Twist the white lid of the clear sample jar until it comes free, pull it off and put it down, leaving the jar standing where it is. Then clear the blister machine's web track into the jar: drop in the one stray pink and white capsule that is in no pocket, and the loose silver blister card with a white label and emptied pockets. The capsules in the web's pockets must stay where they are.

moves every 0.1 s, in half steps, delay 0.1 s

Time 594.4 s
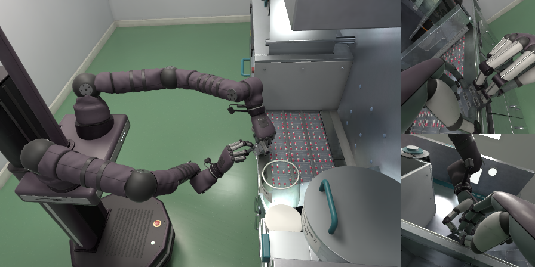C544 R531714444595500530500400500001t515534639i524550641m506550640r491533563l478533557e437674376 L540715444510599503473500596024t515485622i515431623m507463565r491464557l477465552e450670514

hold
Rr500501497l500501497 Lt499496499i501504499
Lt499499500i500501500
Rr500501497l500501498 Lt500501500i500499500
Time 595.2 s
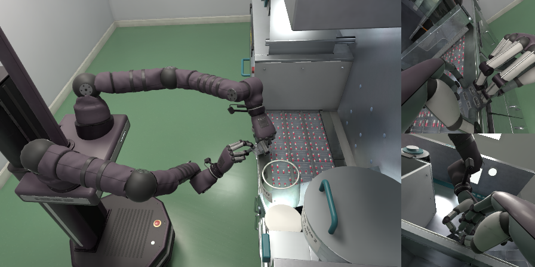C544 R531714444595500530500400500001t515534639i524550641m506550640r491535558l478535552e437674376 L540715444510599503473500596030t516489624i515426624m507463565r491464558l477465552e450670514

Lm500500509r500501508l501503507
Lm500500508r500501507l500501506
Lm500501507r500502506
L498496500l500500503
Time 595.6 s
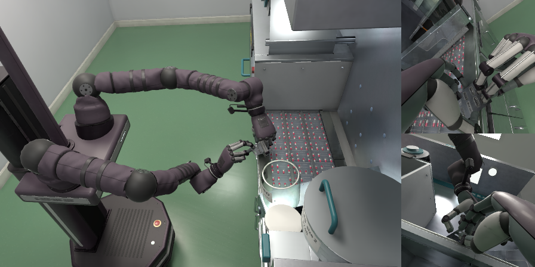C544 R531714444595500530500400500001t515534639i524550641m507550640r491535557l478535552e437674376 L540715444510599503473500596033t515492626i515424627m507464576r491466567l478468561e450670514

Lr500501502
L498490500m500500501
L498474502
L503456506500500498500t500496497i500506496
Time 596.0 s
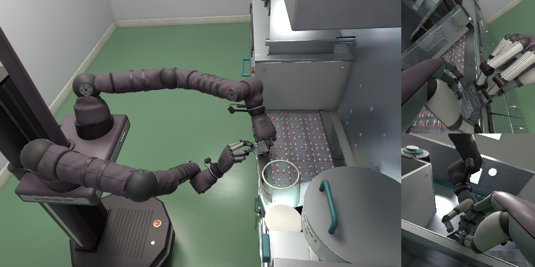C544 R531714444595500530500400500001t515534639i524550641m507550640r491535557l478535552e437674376 L540715444510599503473500596033t515492626i515424627m507465579r491468570l478468563e450670514

L513448513501500492500t501489495i501512496
L526450522505500486500
L541464533508500475500t500500499i500501498m500500499
R498496498 L552480542509502467500t500498500i500502500m500500501e497502508
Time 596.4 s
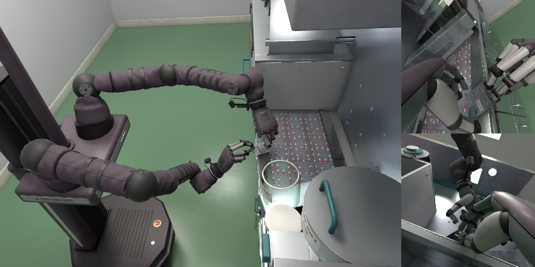C544 R531714444595500530500400500001t515534639i524550641m507550640r491535557l478535552e437674376 L543707446514599503473500596019t516483622i516434623m507465580r491468570l478468563e450666514

R501488492499504506500 L560492547509502461500i500501500m500500501
R505476484499510512500 L563496549510504459500m500500501
R509458471498518520500 L563494549510504459500t500499499i500502499m500500499
R513450463498524524500 L563494549510502459500i499500500m500500499
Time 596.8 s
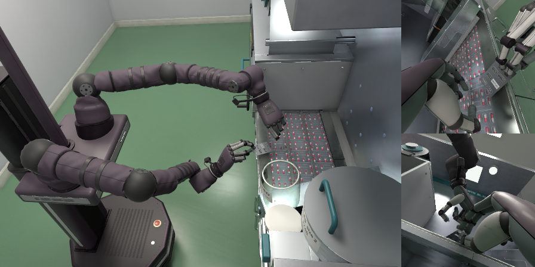C544 R531713442596503528503400500001t515534639i524550641m507550640r491535557l478535552e437672375 L554705453534594508474501597017t516482622i516435623m507465580r491468570l478468563e450666517

R526446454496526528500 L563496549510502459500t500498499i500502499m500500499r500500499l500500499
R538450448497526530500 L563496549510502459500t500499500i500499500r500500501l499500500
R559460441496526528500 L561498549510502459500r500500501e499524510
R577470435498524528500 L556496545511502463500i500499501m500500501r500500501l500500501e498528502
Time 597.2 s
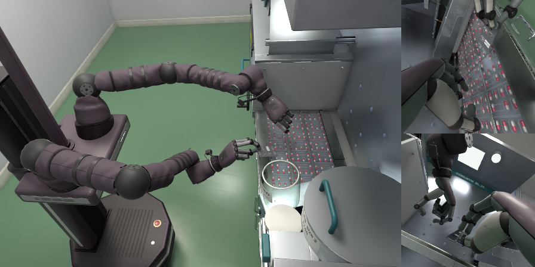C544 R536706434597519513519402500001t515534639i524550641m507550640r491535557l478535552e435660369 L567703462555582513476500597015t516480621i516436622m507465579r491468570l478468562e449668520

R590478432498524526500 L545498534507502469500e498524500
R594480431498522524500 L534498525506502477500
R591482434498520524500 L517498515503502486500
R585482438498518522500 L507496507
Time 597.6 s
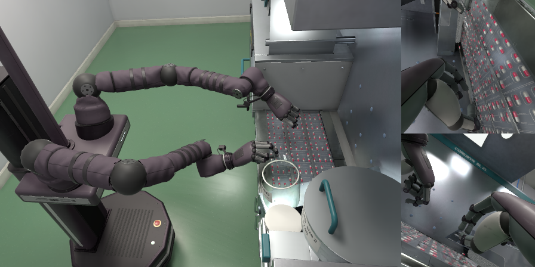C544 R553702420593536498536407497001t515534639i524549641m507550640r491535557l478535552e435653370 L577703469571569516477500597015t515480621i516435623m507465580r491468571l478468563e449672521

R568486450498516518500
R551490461499512512500
R528494479499508508500
hold
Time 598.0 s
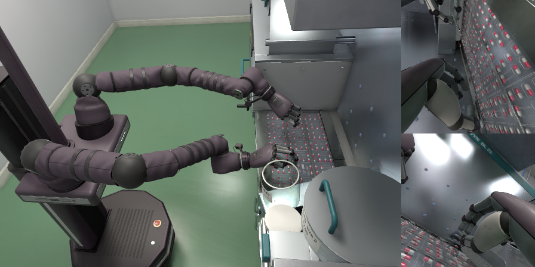C544 R563701412589545490544411494001t515534639i524549641m507550640r491535557l478535552e436652373 L578703470572567516478500598015t515480621i516435623m507465580r491468571l478468563e448672522

hold
hold
hold
Re500508498
R498496498
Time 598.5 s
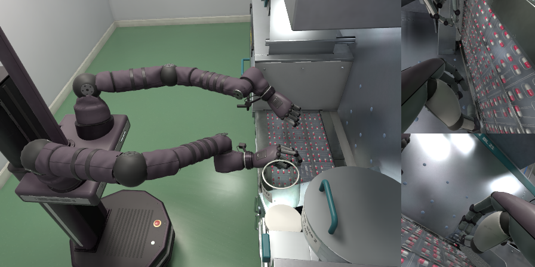C544 R565701411588547488546411494001t515534639i524549641m507550640r491535557l478535552e436652374 L578702470572567516478500598015t515480621i516435623m507465580r491468571l478468563e448672522

Re500512496 Le501506492
Re498512498 Le503510492
Re498514498 Le503512492
Re498514500 Le503512492
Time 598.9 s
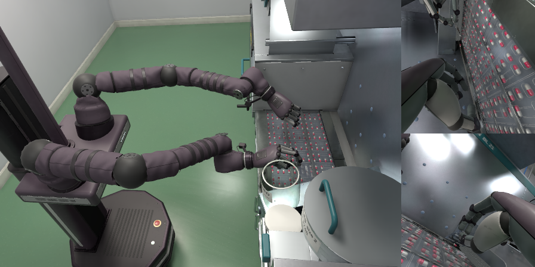C544 R565701411588547488546411494001t515534639i524549641m507550640r491535557l478535552e436653373 L578703470572567516478500598015t515480621i516435623m507465580r491468571l478468563e449673521

Rt502512496i498492496r500501500e496514498 L496494500e503514492
Re496518498 Le503518492
Re494518499 Le503520490
Re494520499 Le503520490
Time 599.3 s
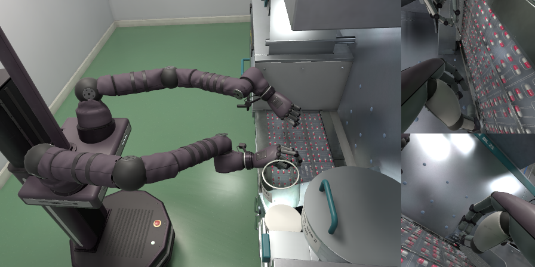C544 R565701411588546488546411494001t515534639i524549640m507550640r491536557l478535552e435656372 L578702470572567516478500598015t515480621i516435623m507465580r491468571l478468563e449676521

Re494520501 Le503520488
R498494500e494522501 L498496498e503520486
Re492522501 Le503522484
Re492524499 Le503524484
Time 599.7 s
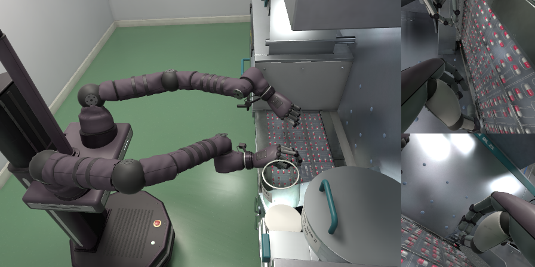C544 R565701411588546488546411494001t515534639i524549640m507550640r491536557l478535552e434658372 L578703470572567516478500598015t515480621i516435623m507465580r491468571l478468563e449679520

Re492524501 Le503524484
Re492526501 Le502522482
Re492528501 Le502524480
R498498500e492528501 Le502524480
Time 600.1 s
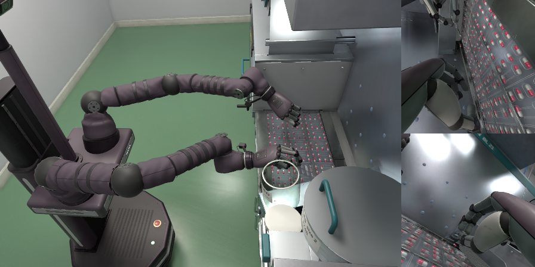C544 R565700411588546488546411494001t515534639i524549640m507550640r491536557l478535552e432663372 L578702470572567516478500598015t515480621i516435623m507465580r491468571l478468563e449684518

Re492526503 Le502522480
Re492524503 Le502520480
Re494522503 L496500500e500518482
Le501514484
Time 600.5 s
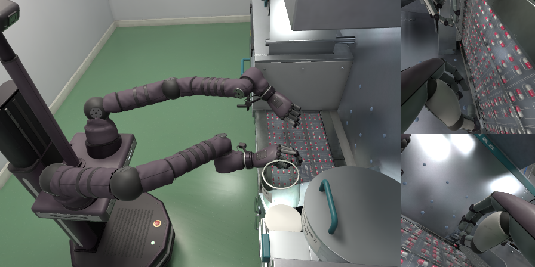C544 R565700411588546488546411494001t515534639i524549640m507550640r491536557l478535552e431666372 L578702470572567516478500598015t515480621i516435623m507465580r491468571l478468563e450686516

hold
Re500510502 Le501506490
hold
hold
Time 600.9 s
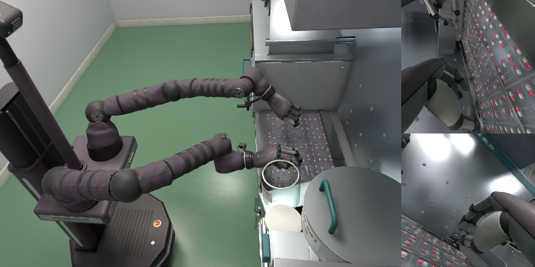C544 R565700411588546488546411494001t515534639i524549640m507550640r491536557l478535552e430668372 L578702470572567516478500598015t515480621i516435623m507465580r491468571l478468563e449688515

hold
hold
hold
R496500500e503518490
Re506540475
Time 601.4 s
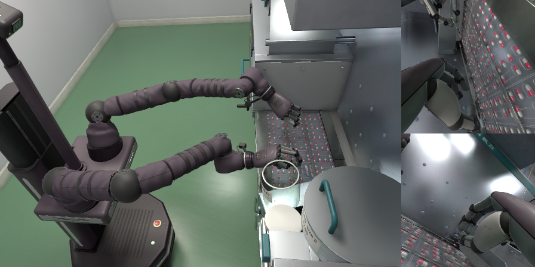C544 R565700411588546488546411494001t515534639i524549640m507550640r491536557l478535552e430669371 L578702470572567516478500598015t515480621i516435623m507465580r491468571l478468563e449688514

R498500500e507558465
Re507568463
Re505572465
Re505576469
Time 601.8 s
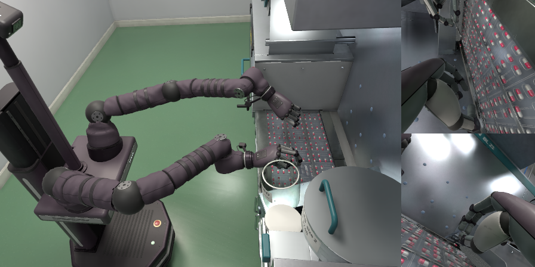C544 R565701411588547488546412494001t515534639i524549640m507550640r491536557l478535552e430679365 L578702470572567516478500598015t515480621i516435623m507465580r491468571l478468563e450688514

Re504580474
Re504582480
Re501582484
Re503582492
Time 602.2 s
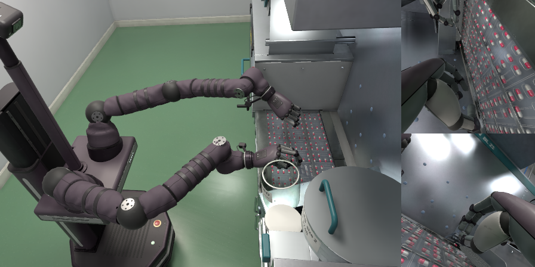C544 R565701411587547488547412494001t515534639i524549640m507550640r491536557l478535552e431692361 L578702470572567516478500598015t515480621i516435623m507465580r491468571l478468563e449688514

Re502586496 Le503502492
R498498500e500590502
R504498496e503580512
R521502490502498498500e508554521
